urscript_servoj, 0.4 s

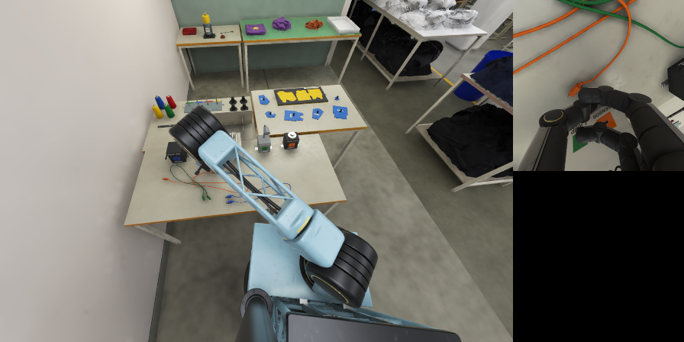R joints -57 67 -12 85 0 10 -9, 632 598 66, 34 15 -93, 39 88 28, 33, tips 0 -13 176, 30 -18 147, 0 43 181, -30 -22 139. Torso joints 708. Base. Camera 9 210 1045, 53 5 -85, 9 -100 0
servoj([-0.9997, 1.1747, -0.2054, 1.4793, -0.0058, 0.1691, -0.1601])
rq_move(201)
set_thumb([0.000, -0.013, 0.176])
set_index([0.030, -0.018, 0.147])
set_middle([0.000, 0.043, 0.181])
set_ring([-0.030, -0.022, 0.139])
set_torso([0.708])
set_base([0.000, 0.000, 0.0000])

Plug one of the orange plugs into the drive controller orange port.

servoj([-1.1076, 1.2975, -0.3594, 1.1471, 0.0271, 0.7593, 0.0050])
set_index([0.030, -0.018, 0.148])
set_base([0.000, 0.000, 0.0001])
